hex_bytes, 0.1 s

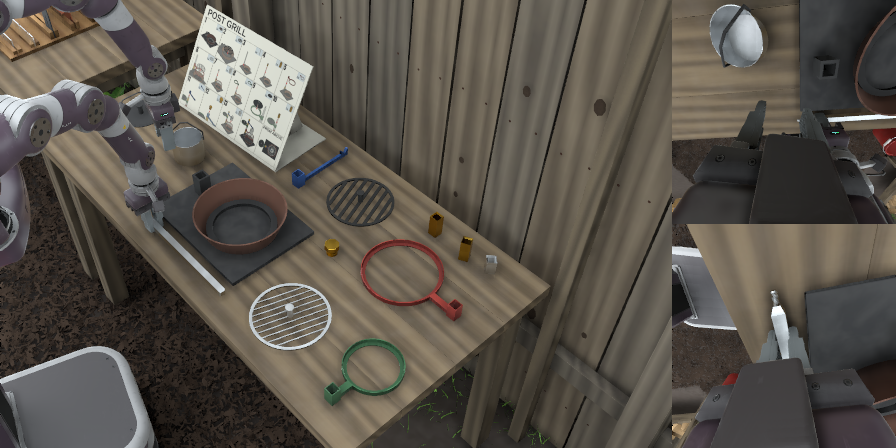R -457 1414 1345, 0 100 -1, 75 1 67, 16. L -427 1266 1496, 0 100 0, 44 0 -90, 50. Base. Camera 1427, 0 73 69, 100 0 0

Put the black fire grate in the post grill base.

7E3801735805802809E23800800800800800800782800800800
